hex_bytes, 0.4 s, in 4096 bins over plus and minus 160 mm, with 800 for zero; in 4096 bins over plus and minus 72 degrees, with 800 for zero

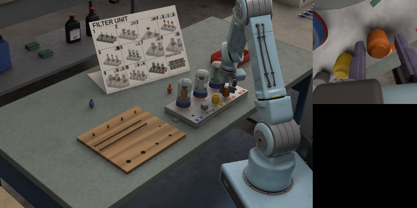R 305 1009 1665, -6 98 19, 95 -1 32, 39. Base. Camera 1918, 2 55 84, 100 -4 0

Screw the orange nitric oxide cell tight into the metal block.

7708407DE8F180333375D800800800
